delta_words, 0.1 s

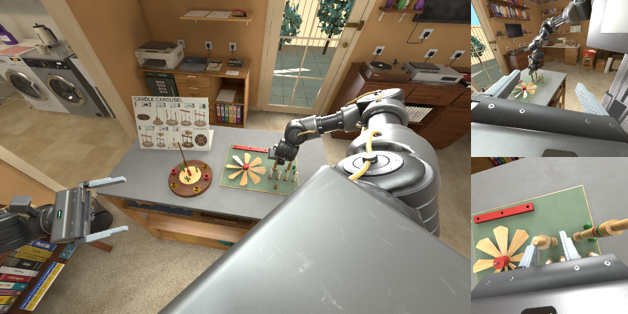R 211 651 544, 9 84 53, 99 0 -16, 40. L -281 389 179, 95 7 31, 28 29 -92, 110. Base. Head -39 50. Camera 757, 0 76 64, 100 0 0

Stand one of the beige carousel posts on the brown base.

R right 1 down 4 away 3 tipaway 0 L right 0 B500500500
